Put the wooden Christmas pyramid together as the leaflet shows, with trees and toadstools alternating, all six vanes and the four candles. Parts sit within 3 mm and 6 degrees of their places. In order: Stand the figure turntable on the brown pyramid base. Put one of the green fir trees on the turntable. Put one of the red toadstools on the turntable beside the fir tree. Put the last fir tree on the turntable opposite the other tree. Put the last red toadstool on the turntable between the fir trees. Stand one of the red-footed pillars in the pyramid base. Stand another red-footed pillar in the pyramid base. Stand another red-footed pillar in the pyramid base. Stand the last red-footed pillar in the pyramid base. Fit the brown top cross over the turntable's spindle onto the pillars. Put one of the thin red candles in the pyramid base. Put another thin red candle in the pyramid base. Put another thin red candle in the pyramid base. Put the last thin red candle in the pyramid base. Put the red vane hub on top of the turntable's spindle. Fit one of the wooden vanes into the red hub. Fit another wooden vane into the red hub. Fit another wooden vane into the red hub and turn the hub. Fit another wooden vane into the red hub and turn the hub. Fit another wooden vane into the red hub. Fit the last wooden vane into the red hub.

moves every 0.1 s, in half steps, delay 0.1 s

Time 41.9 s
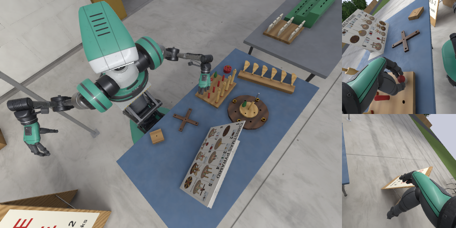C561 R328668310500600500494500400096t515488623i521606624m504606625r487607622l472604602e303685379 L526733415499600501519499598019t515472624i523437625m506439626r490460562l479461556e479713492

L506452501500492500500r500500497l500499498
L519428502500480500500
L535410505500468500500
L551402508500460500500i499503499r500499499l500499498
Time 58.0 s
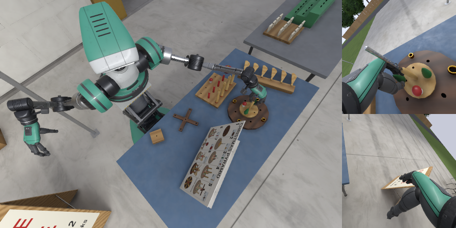C561 R328668310500600500494500400096t515488623i521606624m504606625r487607622l472604602e303685379 L604725379499600501413499550014t515469624i525441626m507439625r490457556l478459551e518692442

hold
Lr499500500
L500500500
hold
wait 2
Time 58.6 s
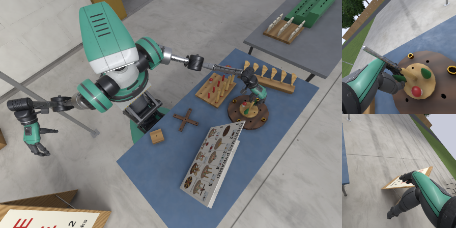C561 R328667310500600500494500400096t515488623i521606624m504606625r487607622l472604602e303685379 L604726379499600500414499551014t515469624i524441626m507439626r490457556l478459551e518692442

hold
hold
L498498499
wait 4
L499500502499500497500
L497502503497500497500
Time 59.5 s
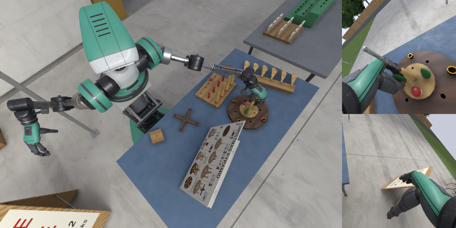C561 R328667310500600500494500400096t515488623i521606624m504606625r487607622l472604602e303685379 L604725379499600500414500551014t515469624i524441626m507439626r490457556l478459551e518692442

L497506503
L499508502
L500510500
L500510500
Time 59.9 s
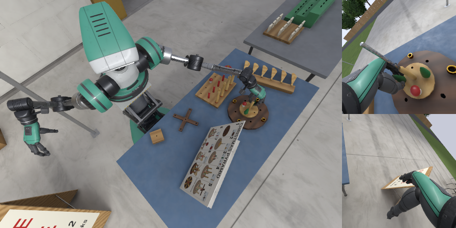C561 R328667310500600500494500400096t515488623i521606624m504606625r487607622l472604602e303685379 L604727379501600499414501551014t515469624i524441626m507439626r490457556l478459551e517694443

L500508500
L500506500
hold
Lt501492498m499503498
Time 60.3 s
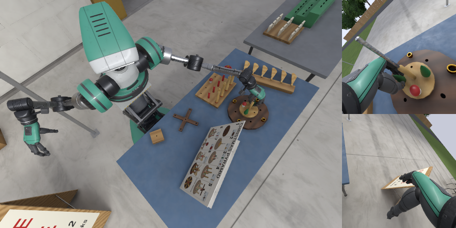C561 R328668310500600500494500400096t515488623i521606624m504606625r487607622l472604602e303685379 L604728379501600499414501551014t515469624i524441626m507439626r490457556l478459551e517694443

hold
hold
Lt500496499i500503499m500502499
L500500500501502498500t501500500i501500500m501500500
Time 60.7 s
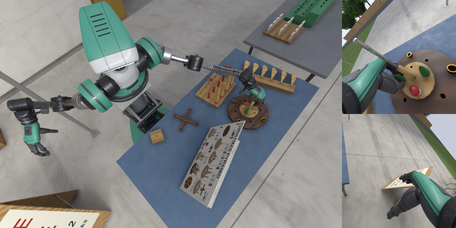C561 R328667310500600500494500400096t515488623i521606624m504606625r487607622l472604602e303685379 L604728379501600499414501551014t515469624i524441626m506439625r490457556l478459551e517694443

Lt500501500i500499500m501499500
Lt500501500i499498500m500498500
Lt500502500i499497500m500497500
Lt500503500i500497500m500497500
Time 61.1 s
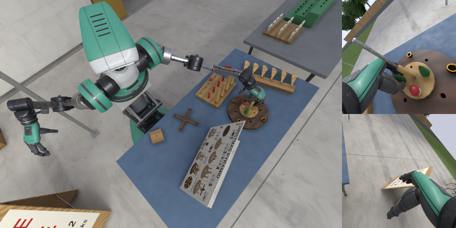C561 R328667310500600500494500400096t515488623i521606624m504606625r487607622l472604602e303685379 L604728379502600499414502552018t515471625i524439626m506437625r490457556l478459551e517694443

Lt500505500i500491500m500494501r500502504l500500502
Lt500503499i500493499m500496500r500501503l500501503
Lt500501500r500502507l501502506
Li500499500r500500504
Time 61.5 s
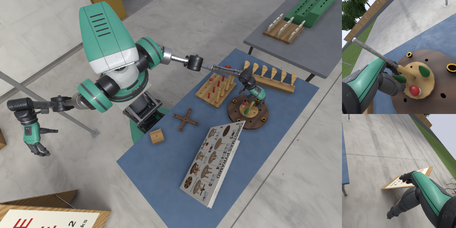C561 R328667310500600500494500400096t515488623i521606624m504606625r487607622l472604602e303685379 L604728379502600499414502552029t515475624i524431625m506432625r490459560l478460555e517694443

L499488502t500504500i500496500m500495500r500500504l500500503
L499466502r500500502l500500502
L496442505501502498500t500504500r500500502
L491426511501508498500
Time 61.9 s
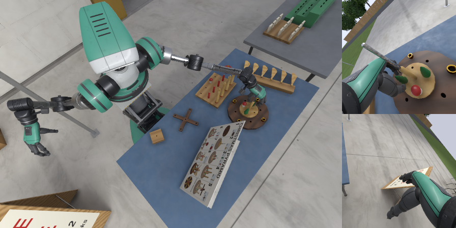C561 R328667310500600500494500400096t515488623i521606624m504606625r487607622l472604602e303685379 L604724379502600499414502552036t515479624i524428625m506427625r490459564l478460558e517693444

L479418526500514500500r500501501l501500501
L464414545499520502500
L451418559499524502500r500501501
L440422567502528501500
